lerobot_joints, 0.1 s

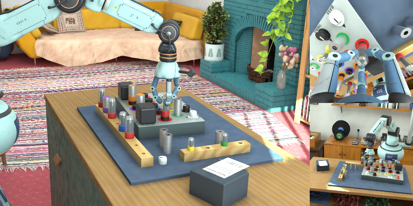R joints 24 51 59 3 67 140, 591 -260 132, -1 2 -100, -97 -26 0, 22, tips 0 -16 145, 16 10 145, -19 12 145. Torso joints 311. Base. Camera -61 -1744 646, 36 88 -31, 93 -37 1
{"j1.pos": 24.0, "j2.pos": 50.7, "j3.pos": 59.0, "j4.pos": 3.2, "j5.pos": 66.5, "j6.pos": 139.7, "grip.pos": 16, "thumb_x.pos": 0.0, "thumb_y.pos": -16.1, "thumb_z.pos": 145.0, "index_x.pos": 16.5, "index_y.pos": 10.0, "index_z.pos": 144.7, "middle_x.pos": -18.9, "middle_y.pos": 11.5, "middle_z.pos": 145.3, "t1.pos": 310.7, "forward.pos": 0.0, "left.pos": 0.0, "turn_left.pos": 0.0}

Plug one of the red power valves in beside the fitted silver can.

{"j1.pos": 23.9, "j2.pos": 50.5, "j3.pos": 59.2, "j4.pos": 3.2, "j5.pos": 66.5, "j6.pos": 139.8, "grip.pos": 5, "thumb_x.pos": 0.0, "thumb_y.pos": -1.1, "thumb_z.pos": 137.1, "index_x.pos": -1.5, "index_y.pos": -1.0, "index_z.pos": 133.8, "middle_x.pos": 1.1, "middle_y.pos": -0.5, "middle_z.pos": 134.4, "t1.pos": 310.8, "forward.pos": -0.1, "left.pos": -0.1, "turn_left.pos": 0.0}
